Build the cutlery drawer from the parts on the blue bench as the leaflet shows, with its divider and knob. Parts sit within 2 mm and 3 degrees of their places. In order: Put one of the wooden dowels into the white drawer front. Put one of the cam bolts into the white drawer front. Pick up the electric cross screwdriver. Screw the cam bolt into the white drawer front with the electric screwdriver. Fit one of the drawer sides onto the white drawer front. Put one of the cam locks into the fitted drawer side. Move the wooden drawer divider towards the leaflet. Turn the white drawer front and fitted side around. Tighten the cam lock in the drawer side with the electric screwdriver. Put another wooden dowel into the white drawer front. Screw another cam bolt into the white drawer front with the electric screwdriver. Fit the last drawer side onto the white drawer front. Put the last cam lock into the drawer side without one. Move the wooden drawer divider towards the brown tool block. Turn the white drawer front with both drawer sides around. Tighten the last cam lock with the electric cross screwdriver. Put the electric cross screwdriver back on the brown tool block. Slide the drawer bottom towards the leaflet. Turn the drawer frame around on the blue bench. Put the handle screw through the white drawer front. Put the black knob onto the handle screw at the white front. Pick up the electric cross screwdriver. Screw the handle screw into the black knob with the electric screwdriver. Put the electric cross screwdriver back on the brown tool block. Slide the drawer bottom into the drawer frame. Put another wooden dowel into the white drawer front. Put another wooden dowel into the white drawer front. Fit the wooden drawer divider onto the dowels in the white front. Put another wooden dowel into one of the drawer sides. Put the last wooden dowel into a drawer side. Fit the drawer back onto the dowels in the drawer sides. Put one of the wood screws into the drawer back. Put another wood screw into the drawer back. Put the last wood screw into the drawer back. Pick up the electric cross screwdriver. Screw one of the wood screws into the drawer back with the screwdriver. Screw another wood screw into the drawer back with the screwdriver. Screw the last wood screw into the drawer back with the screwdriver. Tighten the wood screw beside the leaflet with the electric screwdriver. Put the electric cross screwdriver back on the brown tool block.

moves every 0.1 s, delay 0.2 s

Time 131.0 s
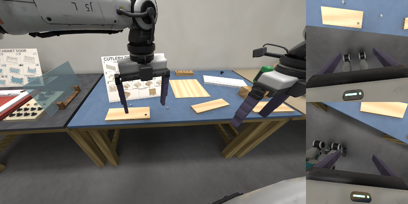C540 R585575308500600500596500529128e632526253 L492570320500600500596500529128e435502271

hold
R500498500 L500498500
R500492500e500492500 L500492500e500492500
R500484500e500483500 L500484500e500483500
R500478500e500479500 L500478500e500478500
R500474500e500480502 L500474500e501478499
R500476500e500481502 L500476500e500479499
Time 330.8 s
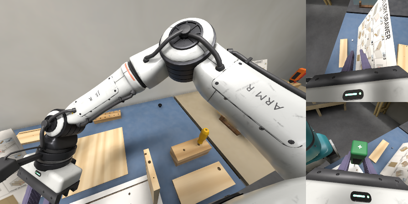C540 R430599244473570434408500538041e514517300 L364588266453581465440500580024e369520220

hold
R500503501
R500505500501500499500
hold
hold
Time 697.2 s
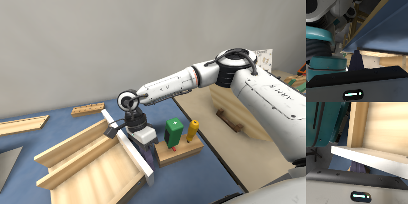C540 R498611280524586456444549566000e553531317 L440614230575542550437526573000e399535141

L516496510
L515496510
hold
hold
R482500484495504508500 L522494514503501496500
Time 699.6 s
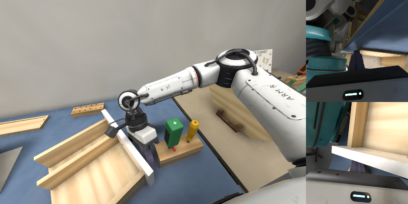C540 R498611280524586454444550566000e554532317 L442614231576542550437526573000e398535142

R481499484495503508500 L521494514503500496500
R478498480494504508500 L525493516
R500500500500500500500 L500500500500500500500
hold
hold
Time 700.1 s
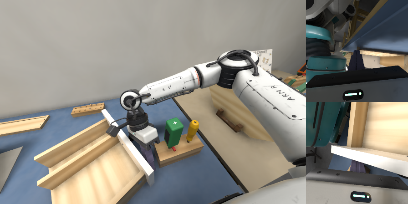C540 R498611280522586454444550566000e554531317 L442614231576541551437526573000e399535141

hold
hold
R498499498 L499499501499500501500
R496498496 L499499502
hold
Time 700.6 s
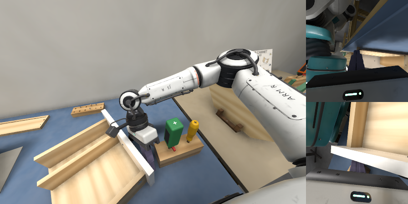C540 R498611280523586455444550566000e554531317 L442614231576541551437526573000e397535142

R496499497499500501500
hold
R497499497
hold
R497499498 L500499501
R498499499500500500500 L499500501500499501500
L499500501
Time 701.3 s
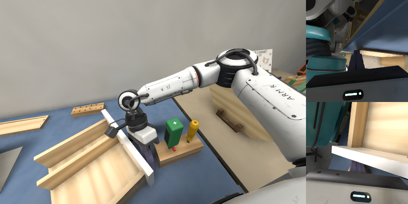C540 R498611280524586455444550566000e554531317 L442614231576542550437526573000e397535142

R499500499
L499500501500500500500
hold
R499500500 L498500500
R502499503 L494500497
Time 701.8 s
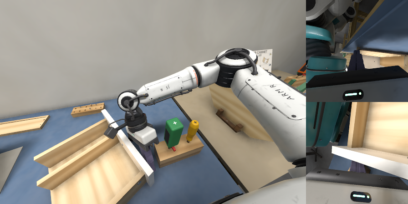C540 R498611280524586456444550566000e553531317 L442614231576543550437526573000e397535142

R506499506 L491500493
R509500508 L493500493
R508500507 L497500497
hold
R501500501
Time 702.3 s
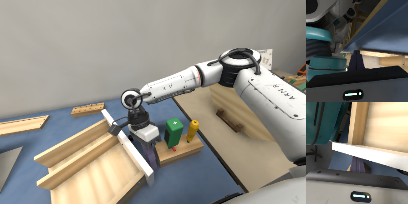C540 R500611282524586455444550566000e557531317 L439614229575543550437525573000e399534141

hold
hold
L499500500
L498500502500502501500
L495499506501506502500e490505505
L492497511502510504500e484510510
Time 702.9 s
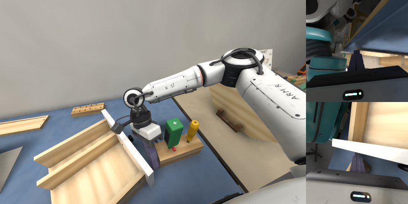C540 R501610283524586455444550566000e557531317 L439614229575543550437525574000e398534142

L488495516503513506500e478511515
L486493522503515509500e473512522
L483490528504517511500e469512528
L482486534505518513500e468512533
L481481540506517516500
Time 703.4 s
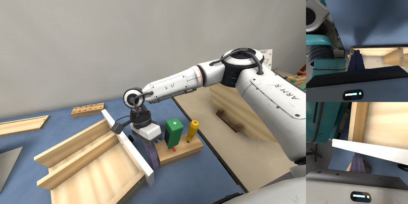C540 R501611283524586455444550566000e557531317 L432611239580552532456513589000e385540152

L483474545507516517500
L485468547509514518500
L489463548510512518500
L494459546511509517500
L498457542511507515500
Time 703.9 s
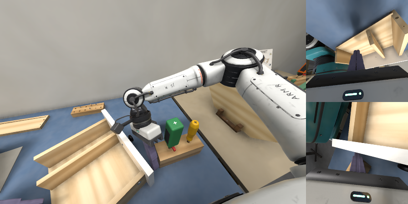C540 R501610283524586455444550566000e557531317 L423595264566573519484490598000e370543177

L501458536510505512500
L503463529509503509500
L504470522508502507500
L504478514506502505500
L502489507
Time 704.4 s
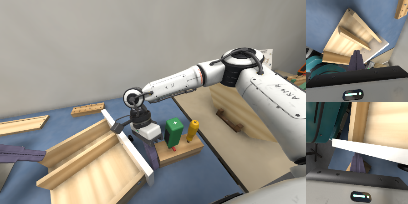C540 R501610283524586455444550566000e557531317 L424574282551582527497470595000e365540196

L501496502501500500500
hold
L500500500
hold
L499502504501501501520
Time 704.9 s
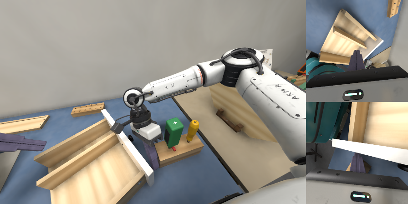C540 R501610283524586455444550566000e557531317 L425571284550582529499468595000e365539198

L496506514504504505500
L493510524507506509500
L491512531509508511500
L491512534510509512500
L491512534510509512500
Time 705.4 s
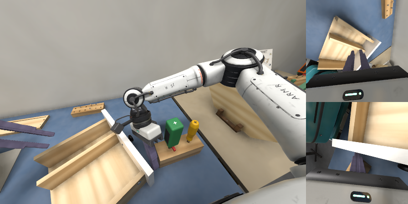C540 R501610283524586455444550566000e557531317 L422575293543584532511459591020e364539205

L490512535510509513500
L490512535509510513500
L490512535509510513500
L490512535508509514500
L490512534508509514500
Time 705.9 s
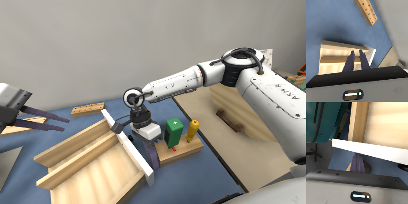C540 R501610283524586455444550566000e557531317 L417581313530586541538450578020e366540219

L490512534508509514500
L490512534507509514500
L490512534506510514500e508498524
L490512535506510515500
L490511535506509515500
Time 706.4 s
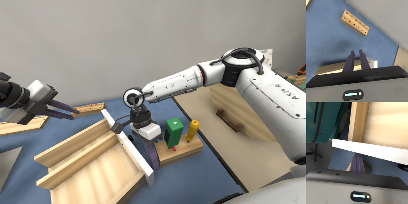C540 R501610283524586455444550566000e557531317 L412588331516587547564455562020e369540232

L490512534505509515500
L489511534505509515500
L490511534504509515500
L490511534503509516500
L490511534503509516500
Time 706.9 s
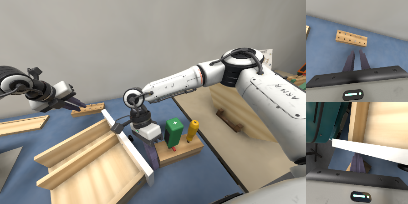C540 R501610283524586455444550566000e557531317 L407595351501584554585471545020e376542246

L490511534503509516500
L490510533503508515500
L491509529503507513500
L493507523502506511500
L496503512
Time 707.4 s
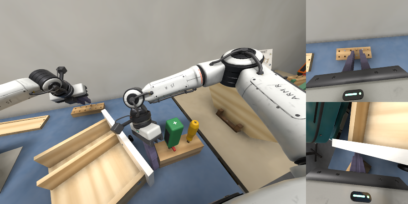C540 R501610283524586455444550566000e557531317 L402601369487580558596495529020e385543258

L499500503
hold
hold
hold
hold
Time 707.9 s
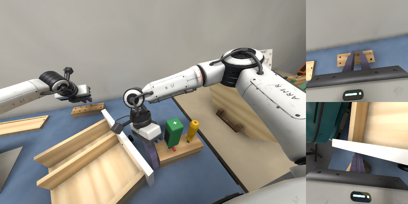C540 R501610283524586455444550566000e557531317 L401602372484579560596499526020e387544260

L500500500
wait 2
L499509504
L498517506500500501500
L499517505
L499512503
L499510502
L500509501
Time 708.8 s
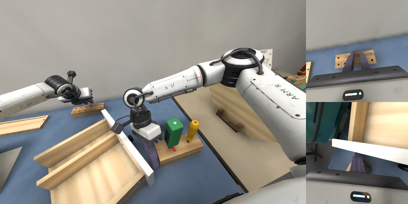C540 R501610283524586455444550566000e557531317 L400608374483579559596500526020e389547262

L501505501
L500501500
L500500500
L500500500500500500480
L500500500
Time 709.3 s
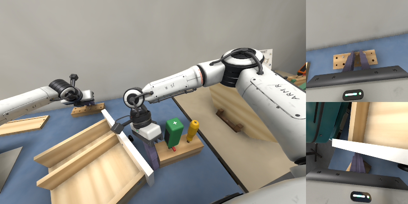C540 R501610283524586455444550566000e557531317 L400611374483579560596500526020e390548263

L500500500
hold
hold
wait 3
R493493508502500504500 L500492500
R485485517505500508500 L500483500
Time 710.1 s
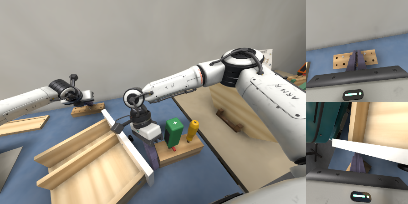C540 R501610283524586455444550566000e557531317 L400611374483579560596500526006e390548263

R479479524507500512500 L500480500
R474475528509500514500 L501482499500499499500
R473473530510500514500 L502480493501497495500
R473473530510500514500 L504478485503494490500
R473475529509500514500 L505478480504491487500
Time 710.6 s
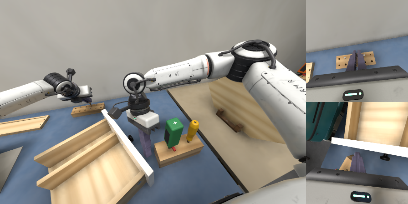C540 R491600294507594466436530571000e561524316 L401602374484579560596499528006e388544261

R473479529510500513500 L504482476503490486500
R473489530510500513500 L499492472503490485500
R473499530510500514500 L494501468503490484500
R474512530511500514500 L492506466502490484500
R474521529511500513500 L492507466502490484500
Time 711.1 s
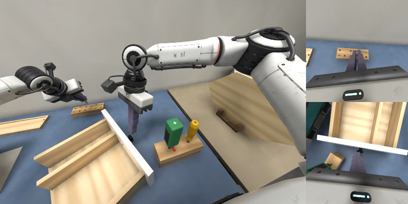C540 R476590311482597484432499573000e563522315 L401593361493577563586473543006e376544247

R474526529511500513500 L492507466502490484500e483503462
R473528530512500513500 L492507466501491484500
R474528529512500513500 L492506466501491484500
R474527528511500513500 L492506466501491484500
R479523523510501511500 L492506466500491484500
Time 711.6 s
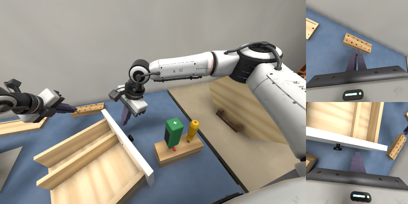C540 R462602328459591505436468569000e563531317 L397596342504575566565448556006e367546225

R485517517508501508500 L493506466500491484500
R492509508504500504500 L492506465500491484500
L492506465499491484500
L492505466499491483500
L492505466499491483500
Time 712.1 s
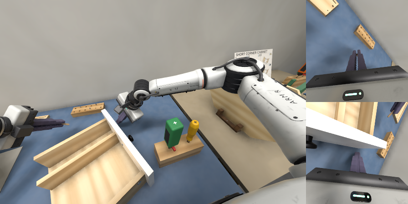C540 R453611337447583516441450564000e562537318 L392600323514572568535432565006e364546202

L492505466498492484500
L492506466498492484500
L492506466497492484500
L493506465497492484500
L493505465497492483500
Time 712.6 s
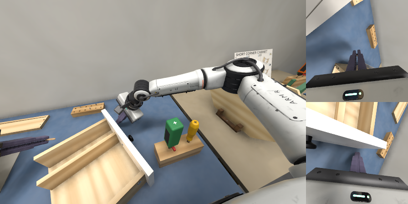C540 R454611337447583516442450564000e562537318 L387603304525568569501429570006e368542182

L492505466497492483500
L492506466496493483500
L492505466496493483500e512499477
L492505467496493484500e512501479
L495506471496493484500
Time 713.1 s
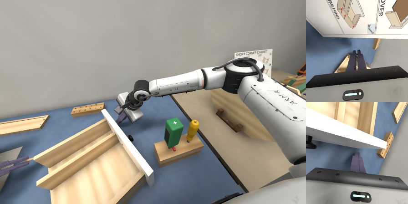C540 R454611337447583516442450564000e562537318 L383606284535563569469438572006e375539167

L502511487495493483500
L509514505495493484500
L513516515495494486500
L512514516495495488500
L507508510
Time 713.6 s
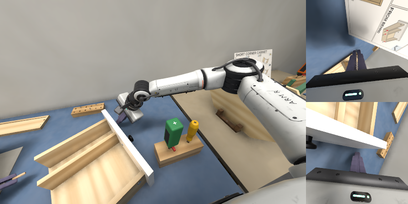C540 R454611337447583516442450564000e562537318 L383610277543557570445456571006e375540165

hold
L501500500500500500500
L500500500
hold
hold
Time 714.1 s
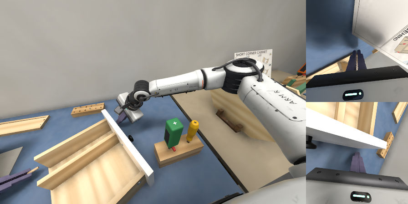C540 R454611337447583516442450564000e562537318 L386614281547556569437466570006e372541170

hold
R495500497
R490500494501500500500
R490500493
R493500495
R495500496
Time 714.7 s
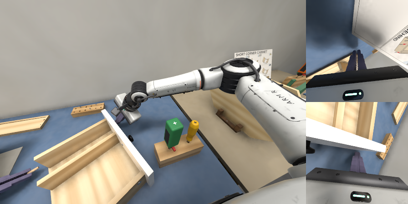C540 R450611335447583517442450564000e559537318 L386614281547556569437466570006e372541171

R496500497
R497500497500500500500
hold
hold
R499500498 L507500502
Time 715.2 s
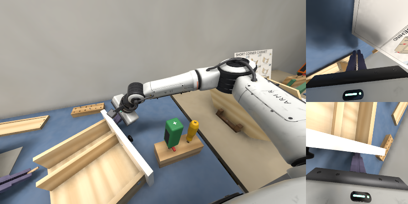C540 R449611334447583518442450564000e557537318 L386614281547556569437466570006e372541171

L514500504
L513500504
L508500503
L506500503500500499500
L504500504
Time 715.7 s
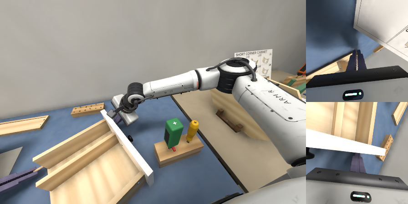C540 R449611334447583518442450564000e557537318 L391614282546556569437466570006e372541171

L502500503
hold
hold
R497500496499499501500 L503499503
R496499495 L505499504
R494499493498499502500 L507499505501501499500
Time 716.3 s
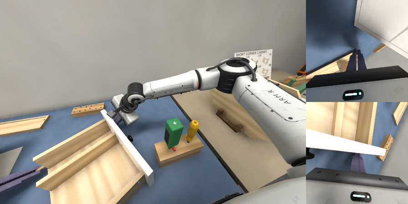C540 R449611334447583518442450564000e557537318 L392614283547556569437466570006e372541172

R493499492498498502500 L509499506
R492499490 L511499508
R491499489498497503500 L512498508501502498500
L511498507
L511498507
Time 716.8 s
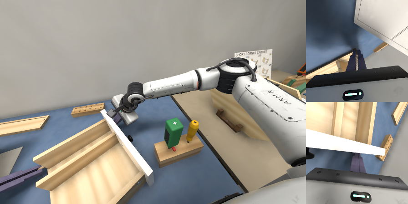C540 R449611334447583517442449564000e558537318 L393614284547555569437466570006e372541172

hold
hold
hold
R495500493499499501500 L505499503501501500500
R498500497500500500500 L500500501500500500500
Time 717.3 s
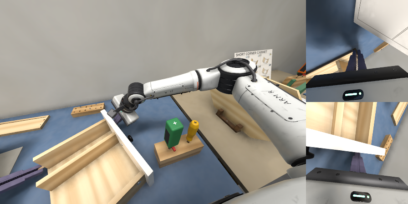C540 R449611334447583517442449564000e558537318 L394614284547555569437466570006e372541172

R499500498e498498500 L499500501500500500500
Re499499500
hold
hold
L499500500500500500516
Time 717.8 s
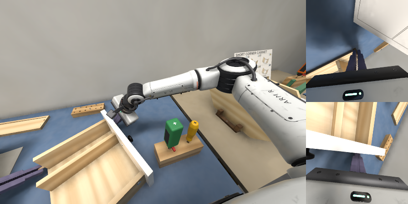C540 R449611334447583518442449564000e557536318 L393614284547555569437466570006e371541172

hold
hold
hold
hold
hold
L499500499
